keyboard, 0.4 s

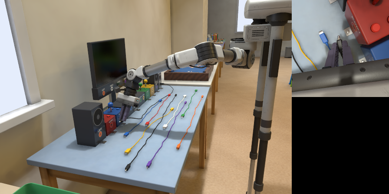R -140 430 1062, -32 90 -30, -81 -10 58, 11. Base. Camera 500, -2 29 96, 100 6 0

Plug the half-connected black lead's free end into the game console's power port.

> d34 r7 w66 k1 e16 l1 x11
